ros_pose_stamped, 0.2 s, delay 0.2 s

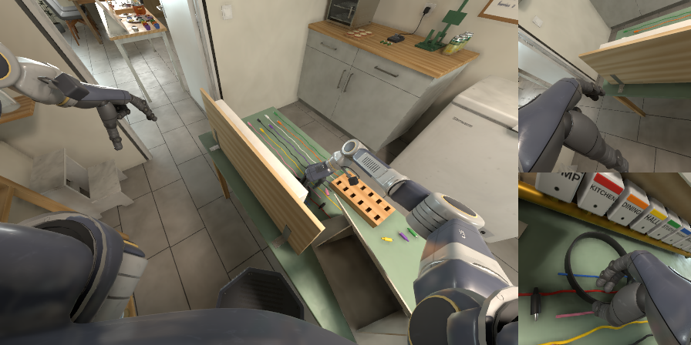R 534 -153 808, 0 0 -100, -22 98 0, 21, tips 15 29 124, 24 65 126, 6 65 126, -10 40 66, -22 39 60. L 402 381 1172, 0 0 -100, -98 18 0, 96, tips 15 12 123, 23 -106 124, 6 -106 125, -10 -40 66, -21 -39 60. Base. Camera 106 12 1469, 58 9 -81, 15 -99 0
right_pose: {position: {x: 0.5342, y: -0.1530, z: 0.8078}, orientation: {x: 0.110, y: -0.994, z: 0.002, w: 0.001}}
right_gripper: {position: 0.0211}
right_thumb: {thumb_x: 0.0146, thumb_y: 0.0290, thumb_z: 0.1244}
right_index: {index_x: 0.0240, index_y: 0.0652, index_z: 0.1255}
right_middle: {middle_x: 0.0064, middle_y: 0.0650, middle_z: 0.1257}
right_ring: {ring_x: -0.0102, ring_y: 0.0404, ring_z: 0.0663}
right_little: {little_x: -0.0217, little_y: 0.0394, little_z: 0.0597}
left_pose: {position: {x: 0.4018, y: 0.3810, z: 1.1719}, orientation: {x: 0.642, y: -0.767, z: 0.000, w: 0.002}}
left_gripper: {position: 0.0960}
left_thumb: {thumb_x: 0.0151, thumb_y: 0.0123, thumb_z: 0.1230}
left_index: {index_x: 0.0232, index_y: -0.1056, index_z: 0.1243}
left_middle: {middle_x: 0.0062, middle_y: -0.1062, middle_z: 0.1253}
left_ring: {ring_x: -0.0098, ring_y: -0.0403, ring_z: 0.0659}
left_little: {little_x: -0.0214, little_y: -0.0393, little_z: 0.0597}
base: {forward: 0.0000, left: 0.0000, turn_left: 0.000}

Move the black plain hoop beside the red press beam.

right_pose: {position: {x: 0.5325, y: -0.1592, z: 0.7783}, orientation: {x: 0.110, y: -0.994, z: -0.002, w: 0.002}}
right_gripper: {position: 0.0118}
right_thumb: {thumb_x: 0.0146, thumb_y: 0.0340, thumb_z: 0.1244}
right_index: {index_x: 0.0240, index_y: 0.0602, index_z: 0.1255}
right_middle: {middle_x: 0.0064, middle_y: 0.0595, middle_z: 0.1257}
right_ring: {ring_x: -0.0103, ring_y: 0.0405, ring_z: 0.0665}
right_little: {little_x: -0.0215, little_y: 0.0394, little_z: 0.0598}
left_pose: {position: {x: 0.4017, y: 0.3810, z: 1.1720}, orientation: {x: 0.642, y: -0.767, z: -0.001, w: 0.001}}
left_thumb: {thumb_x: 0.0150, thumb_y: 0.0120, thumb_z: 0.1231}
left_index: {index_x: 0.0231, index_y: -0.1057, index_z: 0.1242}
left_little: {little_x: -0.0212, little_y: -0.0394, little_z: 0.0596}
